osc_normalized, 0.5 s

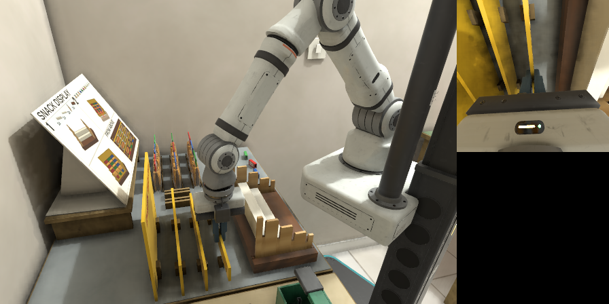R 132 532 48, 0 0 -100, -42 -91 0, 5. Base. Camera -288 836 537, 70 -55 -45, -62 -79 0

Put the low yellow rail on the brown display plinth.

[-0.036, -0.100, 0.688, 0.000, 0.000, 0.000, 1.00, 0.000, 0.000, 0.000]
